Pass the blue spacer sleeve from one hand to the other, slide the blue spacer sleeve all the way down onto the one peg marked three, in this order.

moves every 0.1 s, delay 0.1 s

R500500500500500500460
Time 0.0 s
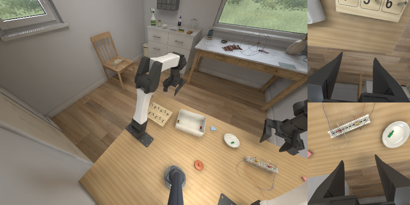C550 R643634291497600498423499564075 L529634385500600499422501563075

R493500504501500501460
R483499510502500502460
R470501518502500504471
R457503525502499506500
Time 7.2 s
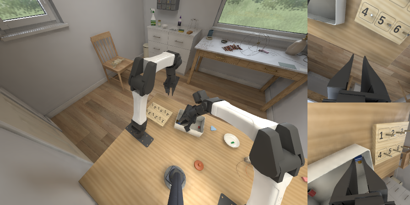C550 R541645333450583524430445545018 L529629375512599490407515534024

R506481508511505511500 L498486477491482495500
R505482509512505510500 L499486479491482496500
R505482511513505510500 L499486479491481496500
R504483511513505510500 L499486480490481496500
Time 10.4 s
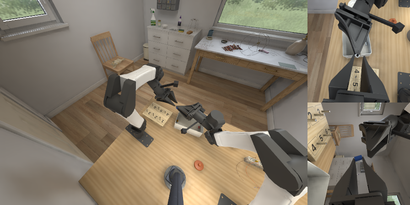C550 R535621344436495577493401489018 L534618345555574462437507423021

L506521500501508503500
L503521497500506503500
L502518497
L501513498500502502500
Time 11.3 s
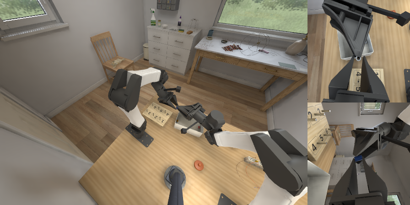C550 R536622345436496577493401489018 L536625345550576457430506429021

L500497504496503496500
hold
hold
hold
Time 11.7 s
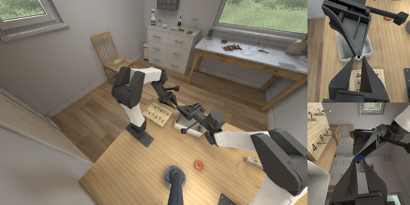C550 R536622345436496577493401489018 L536625345551572452428505431021

L501497504499500498500
L501496504497500497500
hold
L501497502
hold
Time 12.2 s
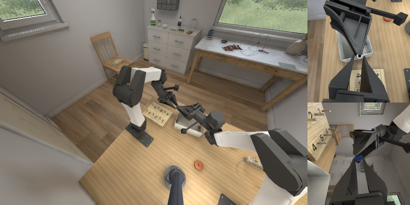C550 R536622345436496577493401489018 L536625346552570451428505431021

hold
L501496500499499498500
L500496498
L500496498
hold
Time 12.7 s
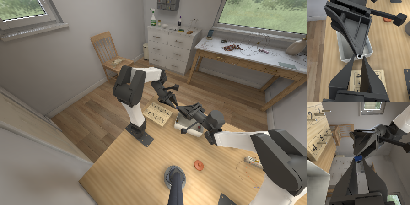C550 R536622345436496577493401489018 L536624346553569451428505431021

hold
L499497498499499499479
hold
hold
L500497498
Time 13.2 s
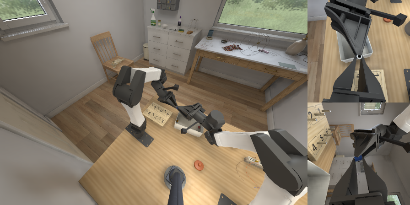C550 R536622345436496577493401489018 L536624345553569451428505431011

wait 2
R498504499499500501510
R499503499
R503499495501500501500
R508494490502499501500 L499497499
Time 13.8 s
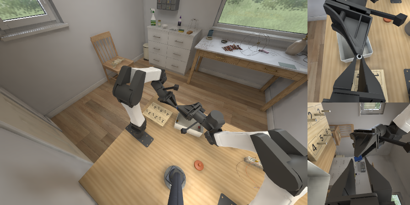C550 R536621345436495577494401489028 L536624345553569451428505431011

R515493481 L495494504501498499500
R523490475 L490490510503496500500
R528486468 L478488518505492500500
R529484463 L467489524507489501500
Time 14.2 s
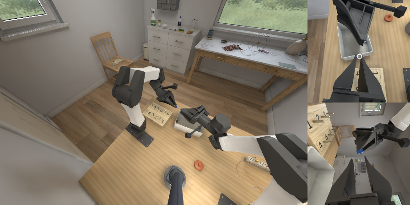C550 R542622338436496576494401490028 L534623347554570453431506428011

R526486463502500500500 L457494523506486502500
R523489467500500500500 L453499519505485502500
R517491475 L452502513505484503500
R511494482 L452507506504484504500
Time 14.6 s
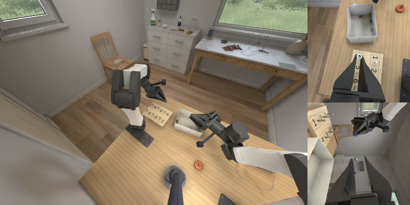C550 R551617326436495577494401488028 L519622356560574470446510417011

R506498489 L454511502504484504500
R503500494 L455515501504484504500
L458517498503484504500
L461521497503484504500
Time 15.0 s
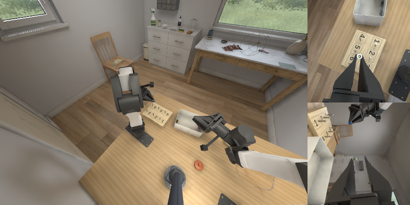C550 R553616323436495577494401488028 L502626359561578489465514407011

L464526497504485504500
L468529498504486504500
L475527498502489503500
L483522498500493501500
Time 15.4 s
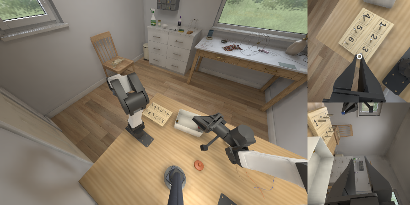C550 R553616323436495577494401488028 L490635359558581504485516402011

L491514498500497500500
hold
hold
hold
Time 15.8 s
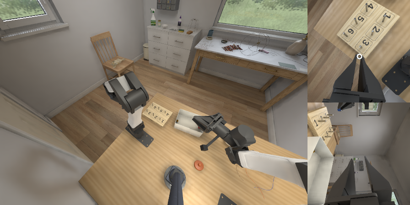C550 R553616323436495577494401488028 L487639359558581508490517402011

L508505497498501498500
L516507496496502495500
L519510495495502493500
L518511495496502494500
L513511496497501496500
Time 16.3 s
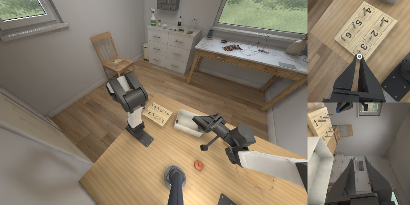C550 R553616323436495577494401488028 L491641358562579504489514402011

L508510498498500497500
hold
L503503500
hold
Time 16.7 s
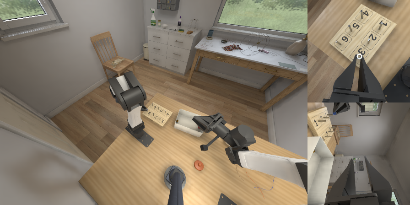C550 R553616323436495577494401488028 L493644357564577501488512401011

hold
L501499504500499499500
L500499509501499499500
L501501508
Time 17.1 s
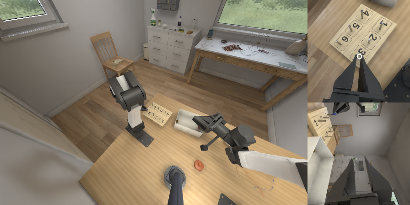C550 R553616323436495577494401488028 L493645357564577501488512401011

L502503506501499499500
L502502506
L502501507501499499500
L502500508
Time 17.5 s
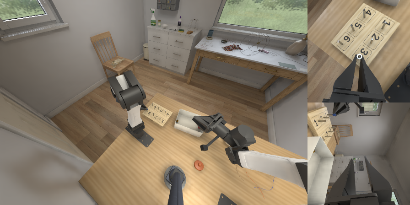C550 R553616323436495577494401488028 L493645359563577502488512401011

L503500509
L503500509
L502501509
hold
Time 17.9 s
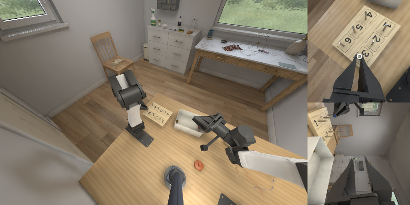C550 R553617323436495577494401488028 L494645360564576501488511401011

hold
L499501507
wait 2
L497498505503500502500
L495495502
L494496496
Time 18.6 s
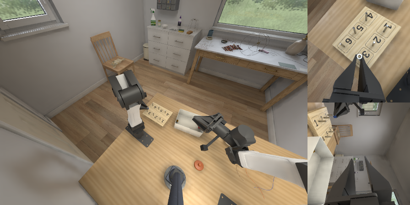C550 R553617323436495577494401488028 L495645360565576501489511401011

L495498491501500501500
L497501494500500500500
L501503497499500499500
hold
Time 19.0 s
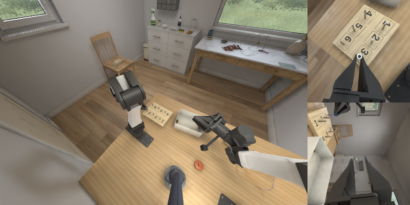C550 R553617323436495577494401488028 L493644359564577503489513401011

hold
hold
L500504498498500500500
L499506499498501500500
